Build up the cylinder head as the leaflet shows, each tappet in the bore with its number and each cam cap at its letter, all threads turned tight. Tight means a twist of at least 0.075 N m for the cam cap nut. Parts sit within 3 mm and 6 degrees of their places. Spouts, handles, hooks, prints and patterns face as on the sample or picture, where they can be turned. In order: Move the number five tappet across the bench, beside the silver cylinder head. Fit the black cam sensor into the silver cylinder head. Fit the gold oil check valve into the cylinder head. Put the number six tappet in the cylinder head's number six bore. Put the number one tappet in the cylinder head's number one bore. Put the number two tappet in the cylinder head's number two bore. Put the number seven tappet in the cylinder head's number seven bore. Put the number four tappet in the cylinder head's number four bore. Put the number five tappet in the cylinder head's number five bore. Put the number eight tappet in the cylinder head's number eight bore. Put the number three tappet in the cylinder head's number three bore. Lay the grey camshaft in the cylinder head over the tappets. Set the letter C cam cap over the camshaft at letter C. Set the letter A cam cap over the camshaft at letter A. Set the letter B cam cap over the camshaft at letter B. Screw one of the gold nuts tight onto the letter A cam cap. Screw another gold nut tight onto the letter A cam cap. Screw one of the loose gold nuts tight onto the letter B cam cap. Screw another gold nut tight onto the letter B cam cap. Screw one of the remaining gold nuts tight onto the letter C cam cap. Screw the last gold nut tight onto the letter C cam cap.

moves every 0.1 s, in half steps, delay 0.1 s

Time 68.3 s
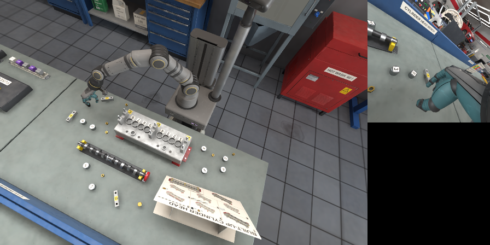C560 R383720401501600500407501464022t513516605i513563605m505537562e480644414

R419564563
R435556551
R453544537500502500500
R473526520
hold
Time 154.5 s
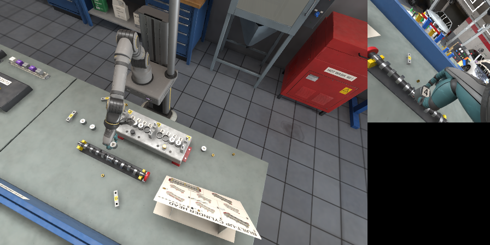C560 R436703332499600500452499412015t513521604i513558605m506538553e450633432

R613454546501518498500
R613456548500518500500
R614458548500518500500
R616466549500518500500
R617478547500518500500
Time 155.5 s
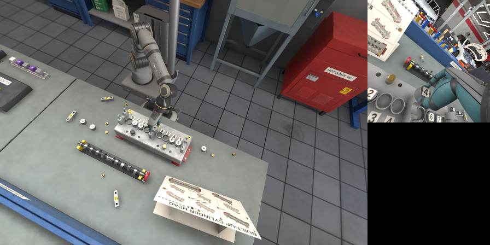C560 R483701351500600500431500427015t513521604i513558605m506538553e464632437

R514572507
R503544504
hold
hold
hold
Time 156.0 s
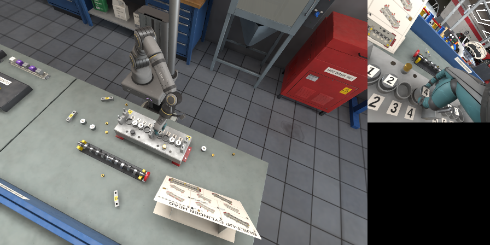C560 R486713352500600500430500428015t513521604i513558605m506538553e466634435

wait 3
R496498500
hold
hold
R496500498
R495504497500498500500
R494508499
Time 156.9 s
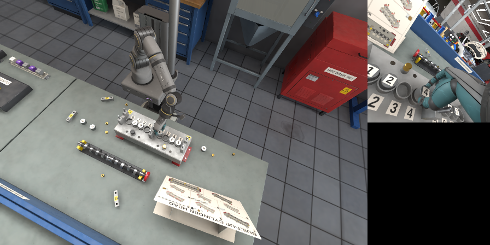C560 R486713352500600500430500428015t513521604i513558605m506538553e466634435

R496512500
R497512501
R497512501
R497512501
R497512501
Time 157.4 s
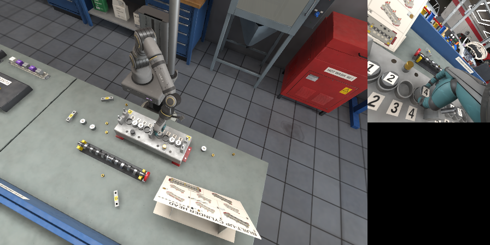C560 R485716352500600500431500428015t513521604i513558605m506538553e467634434

R498512499
R498512499
hold
R497504501
hold
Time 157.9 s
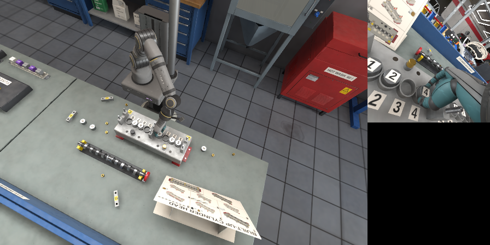C560 R486719352500600500431500428015t513521604i513558605m506538553e467635433

hold
hold
Rt501506499i500494499
Rt499500500i500499500
Rt500499500i500501500
R498496499t500498500i501502500
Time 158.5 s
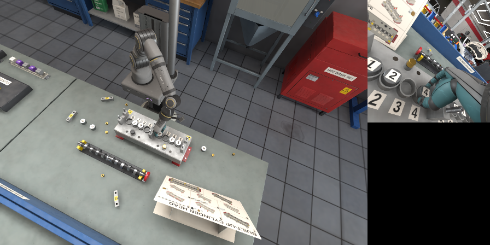C560 R485719352500600500431500428017t513519605i513559605m506538553e467635433

R503478499500496500500t500498500i500502500
R514456498500490500500t500497500i500503500
R536438495500476500500t500495500i500505500m500499504
R558434490500464500500m500498506
R573438486500456500500i500503500m500498506
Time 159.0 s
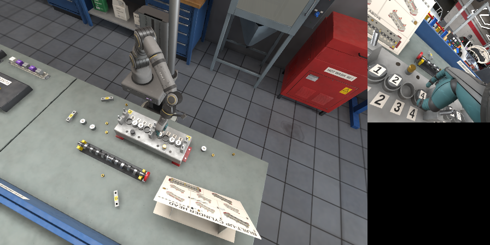C560 R491710351499600500440500420023t513515605i513564605m506537556e466633435

R578444486500454500500m499500505
R579450487501452498500t500499500m499501504
R578454486501452498500
R578458485499452497500m500500502
R578460485498452499500
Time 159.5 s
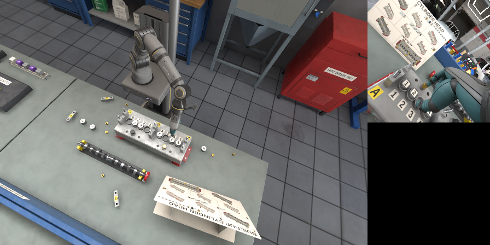C560 R507700348500600500468500405025t513513605i513565605m505537562e467634435

R580468485498452499500
R579480487500452500500
R579506487501452498500
R578530486501452498500e511532459
R578562486499452497500
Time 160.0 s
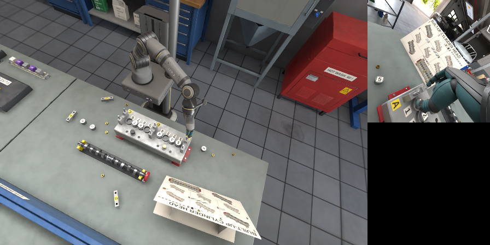C560 R526697345499600500508500400025t513513605i513565605m505536562e470638429

R578586486498454499500
R578602486498454499500
R578610486500454500500
R573612486501456498500
R566608487501460498500
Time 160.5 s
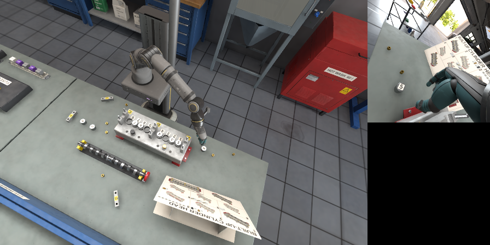C560 R544718342499600500541501409025t513513605i513565605m505536562e476651417

R554592490499466497500
R538570494499474497500
R521540497
R509518500
hold
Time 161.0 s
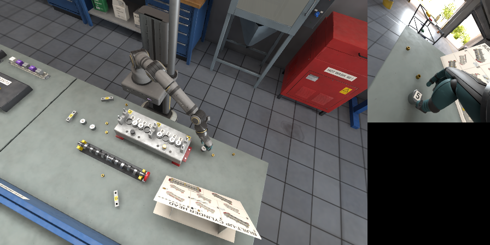C560 R552732340500600500556500417025t513513605i513565605m505536562e479662412

R498500499500500500500
hold
hold
R496514500
R493530501
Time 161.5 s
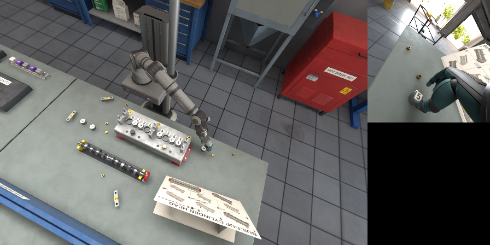C560 R552733340500600500556500417025t513513605i513565605m505536562e479663411

R493542501
R496540500
R498526499
hold
hold
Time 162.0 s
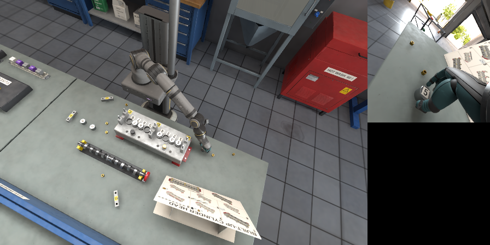C560 R552740340500600500556500417025t513513605i513565605m505536562e480666411

R497498501
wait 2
Rt500503500i500497500
Rt500505500i500495500
Rt500505500
Rt500505500i500495500
Rt500505500i500495500
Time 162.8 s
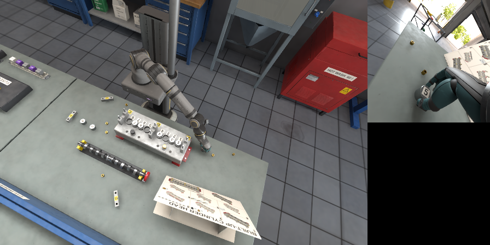C560 R551740340500600500556500417019t513517605i513561605m505536562e480666411

Rt500505500i500495500
Rt500501500i500499500
Rt500504499i500495499m500500499
Rt501508498i501491498m500500497
R497494501t501511497i501489497
R495474502m500500497
R488448506500504500500t501512497i501488497m500500497
